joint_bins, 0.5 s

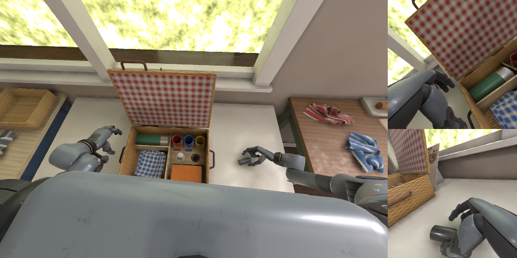R joints 21 51 -92 51 15 50 85, 366 -277 793, -32 67 -67, 92 40 -4, 32, tips 17 13 124, 27 80 125, 6 44 74, -13 40 66. L joints -51 40 1 130 17 -32 23, 323 393 980, 10 0 -99, -99 -5 -10, 76, tips 17 -1 123, 28 -92 125, 6 -93 124, -17 -93 121. Torso joints 865. Base. Head 6 63. Camera 113 6 1599, 45 5 -89, 10 -99 0

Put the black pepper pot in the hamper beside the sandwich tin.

128 117 125 110 130 135 128 82 128 128 128 128 128 128 128 128 128 128 128 129 128 128 128 128 128 128 128 201 128 128 128 128 128 128 128 128 128 128 128 128 128 128 128 128 128 128
